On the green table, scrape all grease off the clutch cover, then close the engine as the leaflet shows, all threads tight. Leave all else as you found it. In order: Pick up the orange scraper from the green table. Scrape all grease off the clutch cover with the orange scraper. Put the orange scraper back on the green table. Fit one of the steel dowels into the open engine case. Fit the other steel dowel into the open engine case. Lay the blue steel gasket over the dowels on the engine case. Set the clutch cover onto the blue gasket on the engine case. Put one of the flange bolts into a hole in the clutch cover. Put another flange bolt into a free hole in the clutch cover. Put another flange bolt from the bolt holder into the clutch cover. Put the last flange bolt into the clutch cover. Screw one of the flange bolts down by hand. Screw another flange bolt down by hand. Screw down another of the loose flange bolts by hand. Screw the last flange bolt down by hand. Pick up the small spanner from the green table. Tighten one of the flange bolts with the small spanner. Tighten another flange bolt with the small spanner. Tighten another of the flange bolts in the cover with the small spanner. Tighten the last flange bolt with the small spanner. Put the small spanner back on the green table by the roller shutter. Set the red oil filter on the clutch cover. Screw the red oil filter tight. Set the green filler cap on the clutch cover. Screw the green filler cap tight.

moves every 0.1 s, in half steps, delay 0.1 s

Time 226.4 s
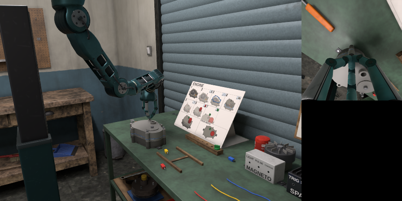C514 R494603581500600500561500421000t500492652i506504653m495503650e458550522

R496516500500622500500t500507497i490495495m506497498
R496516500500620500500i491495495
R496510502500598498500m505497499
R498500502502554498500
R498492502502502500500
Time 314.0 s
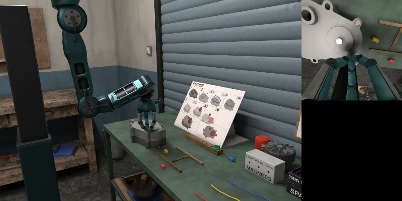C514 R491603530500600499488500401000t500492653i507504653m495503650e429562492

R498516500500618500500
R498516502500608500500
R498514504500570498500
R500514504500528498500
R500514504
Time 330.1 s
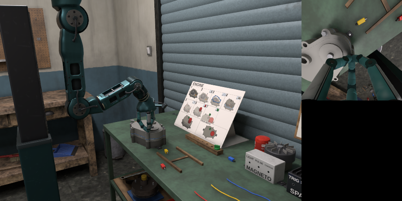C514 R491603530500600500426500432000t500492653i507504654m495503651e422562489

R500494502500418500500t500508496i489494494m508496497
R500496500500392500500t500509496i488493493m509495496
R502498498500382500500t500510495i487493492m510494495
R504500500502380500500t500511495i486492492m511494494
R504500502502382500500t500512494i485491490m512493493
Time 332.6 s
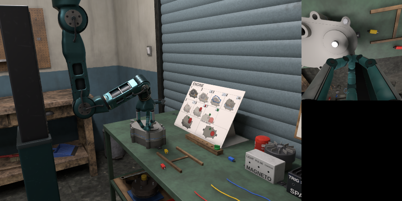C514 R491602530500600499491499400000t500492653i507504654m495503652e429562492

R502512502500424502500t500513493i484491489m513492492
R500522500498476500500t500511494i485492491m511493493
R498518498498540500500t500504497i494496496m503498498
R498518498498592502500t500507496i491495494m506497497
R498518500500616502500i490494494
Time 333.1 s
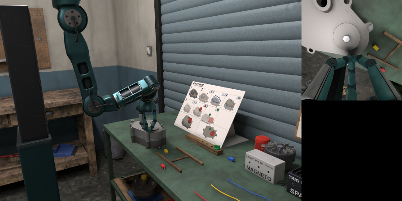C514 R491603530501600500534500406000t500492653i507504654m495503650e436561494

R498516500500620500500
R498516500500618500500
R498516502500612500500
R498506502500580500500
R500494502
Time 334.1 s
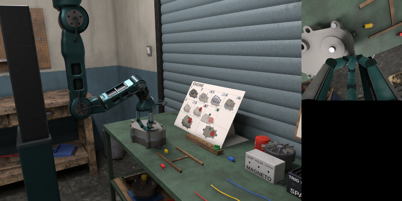C514 R491602530500600499463499407000t500492653i507504654m495503651e425562491

R504500502502380502500t500512494i485491491m512493493
R502508502500410502500i484491490
R502520500500460500500t500509495i488493492m509495495
R500520500500522500500t500505497i494496496m504498498
R498518498498578502500t500507496i491495494m506497497
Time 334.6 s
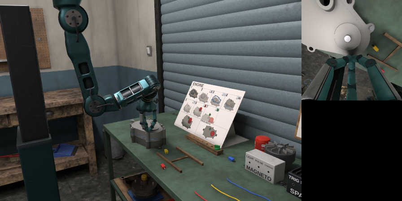C514 R491603531501600500545500411000t500492653i506504654m495503651e438561495

R498518500498612502500i490494495m506496498
R498516500498622502500i489494494
R498516500500620500500
R498516500500614500500
R498510502500592498500
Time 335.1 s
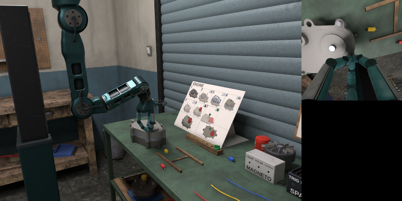C514 R491604530500600500457499410000t500492653i507504654m495503650e425562491

R500498502500548498500
R500492502500494500500
R500492502500438500500t500508497m507496497
R500496500500400500500t500509496i488493493m509495495
R500498500500384500500t500510495i487493492m510494494
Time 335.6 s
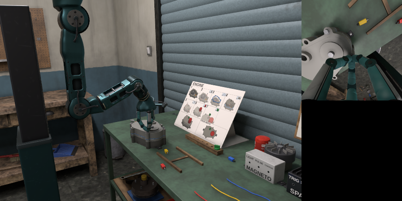C514 R491602530500600499448499414000t500492653i507504654m495503652e424562490

R502498500500382500500t500511494i486492491m511494493
R504498500500380500500t500512494i485491491m512493493
R504504502500398502500t500512493i484491489m513493492
R502516502500444502500t500512494i485491490m512493493
R500522500500502502500t500505497i494496496m504498498
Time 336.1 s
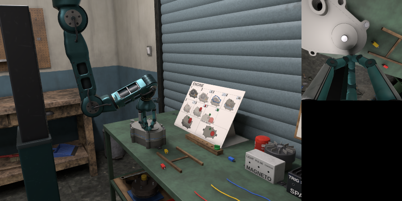C514 R491603530501600500539499408000t500493653i506504654m495503652e437561495

R498518498500562500500t500506497i491495495m506497498
R498518498498604500500t500511494i486492491m510494494
R498518500498620502500t500508496i490494494m506496498
R498516500500622502500
R498516500500618500500
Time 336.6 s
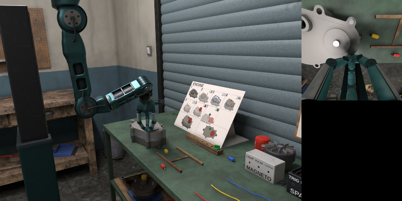C514 R491604530500600499484499401000t500492653i507504654m495503650e428562492

R498514502500602498500
R498502502500560498500
R500492502500512500500
R500492502500454500500i489494494
R500494500500410500500t500509496i488493494m508495496
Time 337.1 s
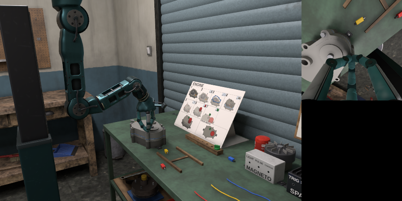C514 R491603530499600499430499429000t500492653i507504654m495503652e422562489

R500498498500388500500t500510496i487493493m510494495
R502498500502382500500t500511495i486492492m511494494
R504500502502380500500t500512494i485491490m512493493
R504502502500388500500t500512493i484491490m513493492
R502512502500428502500t500513493i483490489m514492491
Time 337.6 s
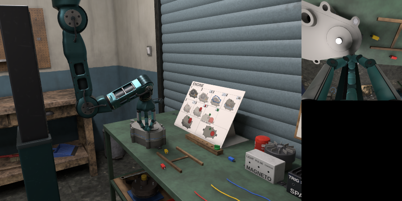C514 R491602530501600500515500401000t500492654i506504654m495503652e433561493

R500522500500482502500t500511494i486492491m512493493
R500520498498546500500t500505498i493496496m503498499
R500518498498596500500t500507496i490494494m506496497
R500518498498618502500t500508496
R498518500500622502500
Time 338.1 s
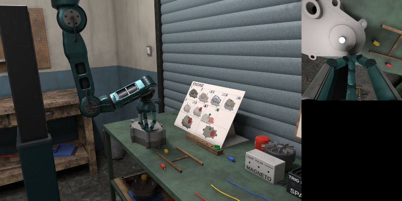C514 R491604530501600500513500401000t500492654i507504654m496503651e433561493

R498518500500618500500
R498516500500610500500
R498506502500574500500
R498494502
R498492502500470500500
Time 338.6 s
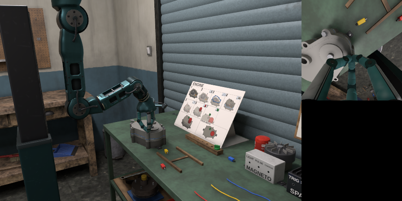C514 R491604530500600500426500432000t500492653i507504654m495503651e422562489

R500494500500420500500t500509496i489493493m508495496
R502496500500392498500t500510495i488493492m510494495
R502498500500382498500t500511495i486492492
R502500500500380500500t500511494i485492491m512493494
R504500500500382502500t500512493i484491490m513493492
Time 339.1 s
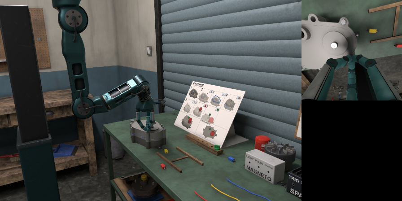C514 R491602530501600499487499401000t500492653i507504654m495503652e428562492

R504508502500416502500t500513493i483490489m514492492
R502520502500464502500m514492491
R498520500500526502500t500506497i492496495m505497497
R498520498500582500500t500510494i486492491m510494494
R498518498498614502500t500514492i482489487m514492491
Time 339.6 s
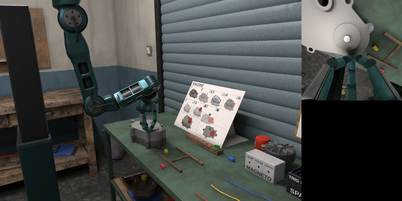C514 R491604530501600500537500407000t500492653i507504654m495503651e437561495

R498518500498622502500t500510495i487492492m509495496
R498516500498620500500t500508496i490494494m506496498
R498516500500616500500
R498516502502586498500
R498516504500542498500
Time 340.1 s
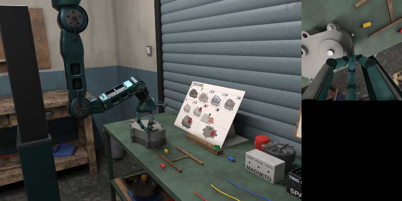C514 R491604530499600500438499422000t500492653i507504654m496503650e423562490

R500516504
hold
R500516504500502500500
hold
hold
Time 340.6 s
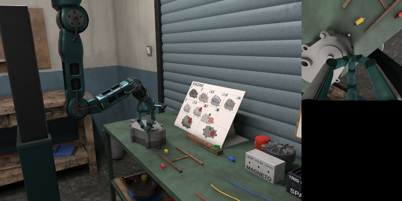C514 R491604530501600500425501434000t500492653i507504654m496503650e421561488

R500502504
R500492504500494502500
R500492502498454502500
R500494500500412500500t500509496i489493493m508495496
R500496498500390500500i488493492m509495495
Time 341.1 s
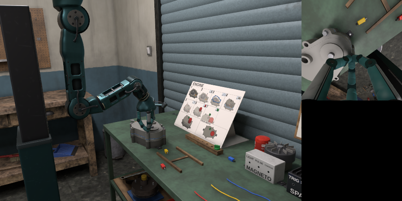C514 R491603530499600499434499424000t500492653i507504654m495503652e422562489

R502498500500382500500t500511495i487492492m510494494
R504500502502380500500t500511494i485492491m511493493
R504502502502386502500t500512494i484491491m512493493
R502510500500424502500t500513493i483490489m513492492
R500520500498476502500t500508496i490494494m507496496
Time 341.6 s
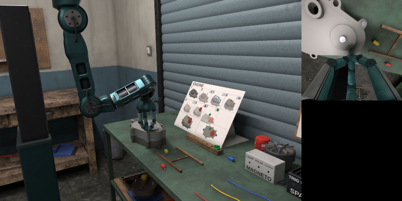C514 R491603530501600500533500406000t500493653i506504654m495503652e436561494

R498518500498540500500t500505497i493496496m504498498
R498516500498590500500t500507496i490494494m506496497
R498516500500616502500t500508496m507496498
R498516500500622502500
R498516500500618500500
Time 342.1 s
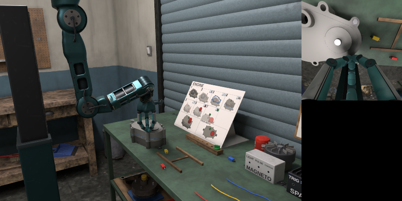C514 R491604530500600500482500402000t500492653i507504654m495503650e427562491

R498514502500612498500
R500506502500578498500
R500494504500534500500
R500492504500476500500
R500494502500424500500t500509496i488493493m508495496
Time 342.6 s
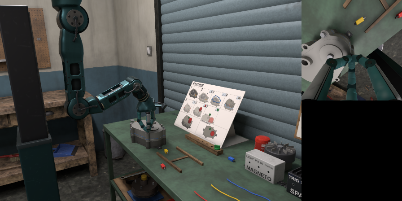C514 R491603530499600500425499434000t500492653i507504654m495503652e422562489

R500498498500394500500t500510495i487493492m510494494
R502498498500382500500t500511494i486492491
R502498500502380500500t500512494i485491491m512493493
R504500502502380500500t500512493i484491489m513493492
R504508502500412500500t500513493i483490489m514492491
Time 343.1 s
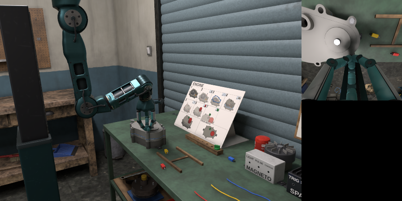C514 R491602530500600499507499400000t500492653i507504654m495503652e431562493

R502518502500460502500t500510495i487492492m510494494
R498520500498520502500t500505497i493496496m504498498
R498518498498578500500t500504497i494496496m503498499
R498516498498612500500t500507496i490494494m506497498
R498516500500622502500t500508496
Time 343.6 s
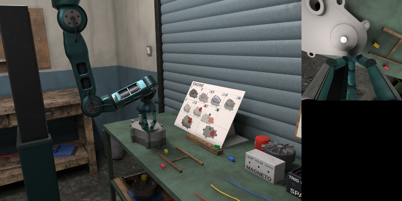C514 R491604530501600500521500402000t500492653i507504654m496503650e434561494

R498516500500620500500
R498516500500614500500t500509497m506496498
R498508502500590500500
R500496504500548498500
R500492504500496498500
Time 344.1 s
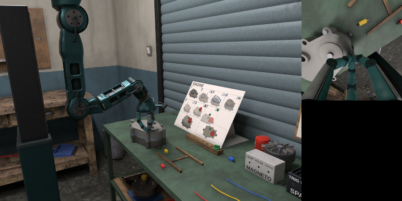C514 R491604530500600500429499430000t500492654i507504654m496503651e422562489

R500492500500438500500
R500496498500400500500t500509495i488493493m509495495
R500498500500384500500t500510494i487492492m510494494
R502498500500382500500t500511494i486492491m511494493
R504500500500380500500t500512494i485491491m512493493
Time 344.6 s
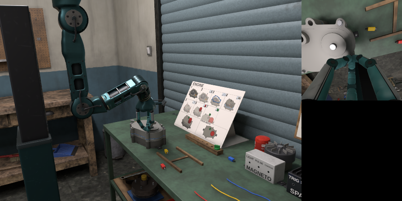C514 R491603530500600499478499402000t500493654i507504654m495503652e427562492

R504504502502398502500t500512493i484491489m513492492
R502516502500444502500t500512494i485491490m512493493
R500522500500502502500t500505497i493496496m504498498
R498518498498562500500t500507496i491495494m506497497
R498516498498604502500t500508496i490494494m507496497
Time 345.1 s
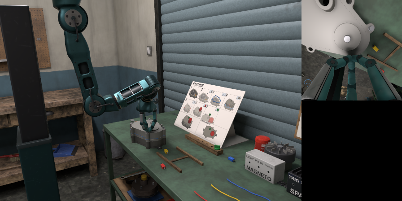C514 R491604530501600500542500409000t500492653i507504654m495503651e437561495

R498516500498620502500
R498516500500620500500
R498516500500616500500
R498512502500604500500
R498500504500562498500
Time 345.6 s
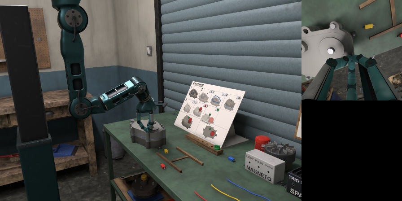C514 R491604530499600500445499417000t500492653i507504654m496503650e423562490

R498492504500512498500
R500492502500454500500
R502494500500410500500t500509495i488493493m509495495
R502498498500388500500t500510495i487492492m510494495
R502498500502380500500t500511495i486492492m511494494
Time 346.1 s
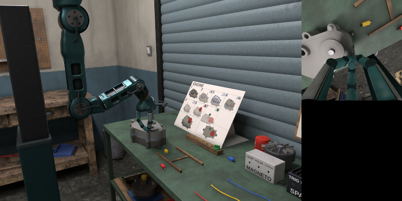C514 R491603530499600499451499413000t500492653i507504654m495503652e424562490

R502500500502380500500t500512494i485491491m512493493
R504502500500388500500i484491490m513493492
R502512502500430502500t500513493i483490489m514492492
R500520502500482502500t500507496i490494494m507496496
R498518500498544500500t500505497i493496496m504498498
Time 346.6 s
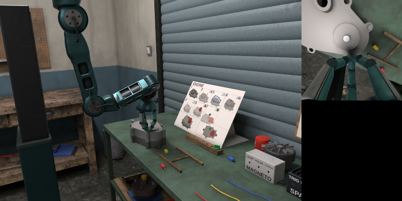C514 R491604530500600500544500410000t500493653i506504654m495503652e437561495

R498518498498594500500t500508496i489494494m507496497
R498516500500618502500
R498516500500622502500i489494494
R498516500500618500500
R498514502500610500500
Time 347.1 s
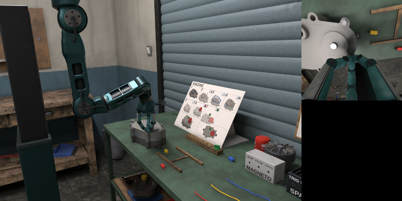C514 R491604530500600500459500409000t500492653i507504654m495503650e424562490

R498506502500576498500
R498494502
R500484504500484500500
R502476502500452500500
R502474500500436500500t500509495i488493492m509495495
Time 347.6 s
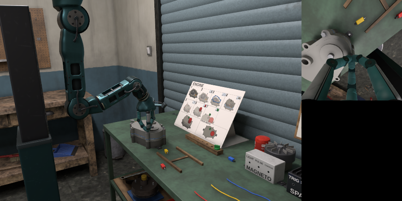C514 R491602530500600500429500430000t500492653i507504654m495503652e422562489

R500474500500432500500t500510495i487492492m510494495
R502474500500432500500t500511494i486492491m511494493
R502474500500434500500t500512494i485491490m512493493
R502484500500454500500t500513493i484491489m513492492
Rt500512494i485491490m512493493
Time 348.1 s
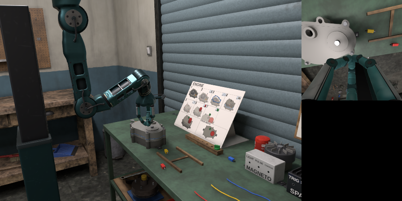C514 R491595530500600500482500402000t500492653i507504654m495503652e430562492

R500500500t500505497i493496496m504498498
R500498500500500502500i494496496
Rt500504497m503498498
R500500500500500500500
R500502500
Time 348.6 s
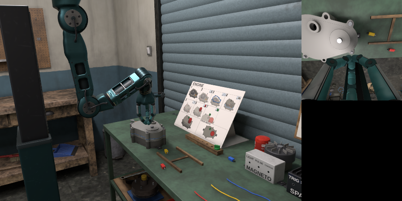C514 R491594530500600500491500400000t500492653i507504654m494503652e432561493

hold
hold
R498506500500490500500i494497496
R500512500500478500500m503498498
R500514500500472500500
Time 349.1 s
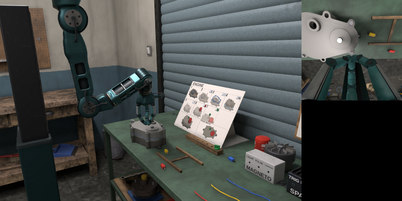C514 R491595530500600500496500400000t500492653i507504654m494503652e432561493

R500516500500470500500
R500516500500470500500
R500514500500470500500
R500514500500470500500t500504498
R498516500500470502500
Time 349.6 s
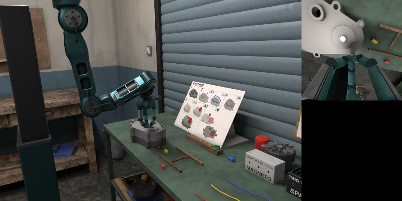C514 R491599530501600500524500403000t500492653i507504653m494504652e435561494

R498516500500470502500
R500516500500470500500i495497497
R500520500500480500500
R500524498500496500500
R500518500500538500500
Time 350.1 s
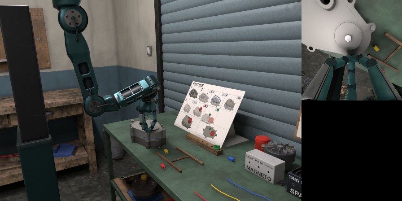C514 R491604530500600500545500411000t500492653i507504653m494503651e438561495

R500518500498588500500t500511494i486492491m510494494
R500518500498614502500t500520488i475486481m521488485
R500518500500620502500t500525483i469482473m527484478
R498516500500618500500i469482474
R496516500500614500500t500524484
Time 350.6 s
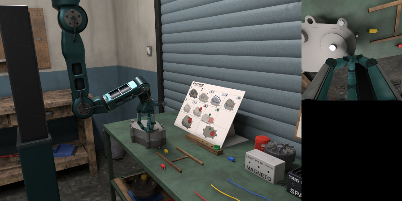C514 R491604530500600500463499407000t500494652i506503652m495503649e427562491

R496508500500584500500
R496496502500538500500
R496492502500482500500m527484479
R498492502500432500500t500525484i469482474
R500494502502400500500t500524486i470483476m527485480
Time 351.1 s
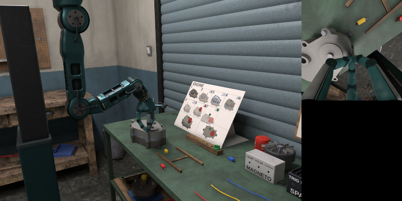C514 R491603530499600499435499424000t500493652i506503652m495503650e422562489

R500498500502386500500t500523486i471483477m526485481
R502500500502382500500t500524485i470483475m527485479
R504500500500380500500t500525484i469482474m527484478
R504506500500402502500t500525483i469482473m528484477
R502516500500448502500
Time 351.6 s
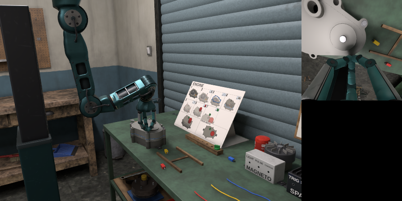C514 R491603530501600500534500406000t500493653i506503653m495503651e434561494

R500520500500508502500t500520487i474485479m523487483
R498518498498568500500t500522486i472484477m524486481
R498518498498608502500t500523485i471483476m525485480
R498518500498622502500t500524485i470483475m526485480
R496518500498620502500t500525484i469482474m527484479
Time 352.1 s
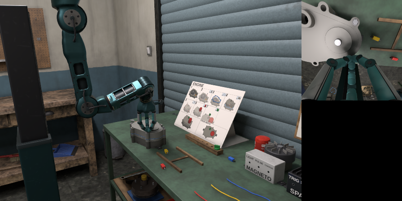C514 R491604530500600500493500400000t500493653i506503653m496503650e431561493

R496518500500616500500t500525483i469482473m528484478
R496514500500600500500
R498502502500556500500
R498492502500520500500
R498492502m528484477
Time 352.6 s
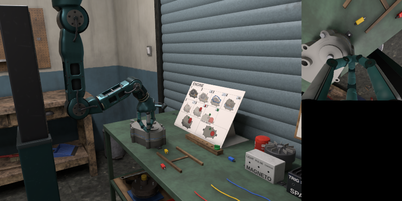C514 R491604530500600500425500434000t500493653i506503653m495503651e422562489

Rt500523485i471483476m526485480
hold
Rt500524485i470483475m526485479
Rt500525484i470482474m527484478
Rt500525483i469482473m528484477
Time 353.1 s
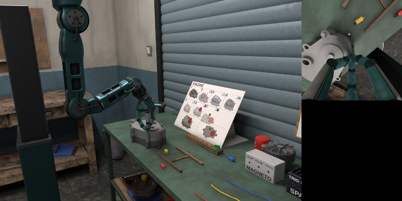C514 R491603530500600500424500435000t500493653i506503653m495503651e421561488

R504500502
Rt500521486i473484478m524486481
Rt500515491i480489486m517490489
Rt500508495i489493492m508495495
Rt500503498i495497497m502499499
hold
R500488500t500503498i495497497
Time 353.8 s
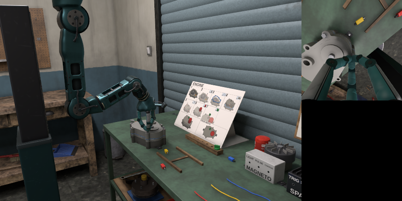C514 R491603530500600500424500435000t500492653i507504654m494503652e422561489

R500468500i495497496
R516462507498480502500
R537472520496454502500
R555480529496440502500i495497497
R564484535498436500500m502499498
